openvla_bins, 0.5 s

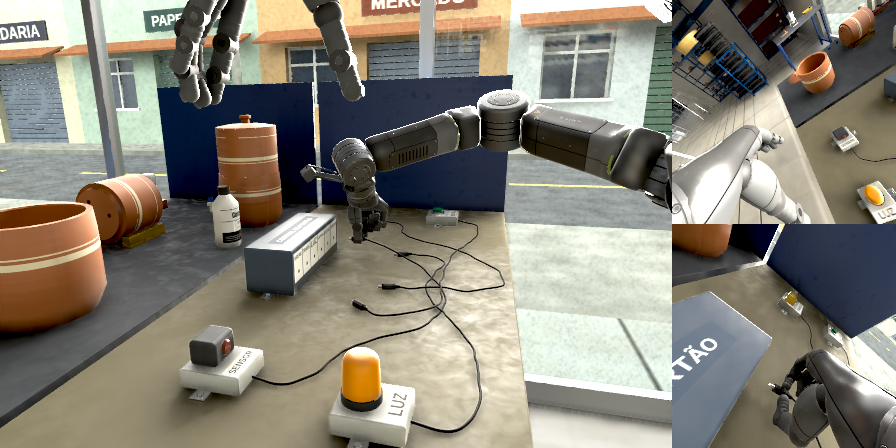R 57 43 1062, 3 97 26, 31 -25 92, 1, tips 17 35 106, 19 56 107, 6 45 62, -10 42 56, -22 42 51. L -46 -107 374, 3 96 26, 98 3 -22, 96, tips 15 12 123, 21 -106 124, 4 -106 125, -13 -107 122, -28 -104 102. Base. Camera 351, -3 -96 -26

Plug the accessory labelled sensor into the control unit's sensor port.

104 127 136 129 132 130 1 129 135 123 130 121 122 128 128 128 128 128 128 128 128 128 128 128 128 128 128 128 255 128 128 128 128 128 128 128 128 128 128 128 128 128 128 128 128 128 128
